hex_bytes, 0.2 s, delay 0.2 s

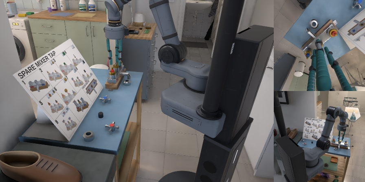R -110 448 1108, 0 100 0, -17 0 -99, 38. Base. Camera 563, 1 50 87, 100 -2 0

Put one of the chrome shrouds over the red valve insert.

8BE8997DC7FB80F458997800800800
